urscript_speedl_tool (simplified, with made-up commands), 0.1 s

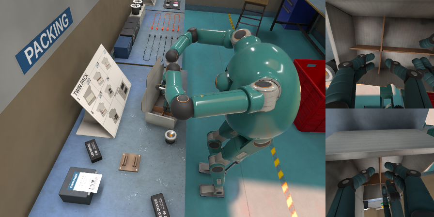R 78 843 948, -3 90 -44, 96 -10 -25, 21, tips 0 -20 145, 12 19 146, -12 19 146. L 76 837 853, -3 100 -8, 30 9 95, 23, tips 0 21 146, 12 -19 147, -12 -19 147. Base. Camera 901, 4 70 71, 100 -5 0

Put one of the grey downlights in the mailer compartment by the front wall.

right: speedl(in_tool([-0.005, 0.022, -0.150, 0.01, 0.06, 0.11]), a=5)
right: rq_move(198)
right: set_thumb([0.000, -0.052, 0.001])
right: set_index([0.000, 0.049, 0.000])
right: set_middle([0.000, 0.049, 0.001])
left: speedl(in_tool([-0.018, -0.030, -0.155, -0.01, 0.02, -0.18]), a=5)
left: rq_move(138)
left: set_thumb([0.000, 0.088, 0.000])
left: set_index([0.000, -0.088, 0.000])
left: set_middle([0.000, -0.087, 0.000])
set_base([0.000, 0.000, 0.00])
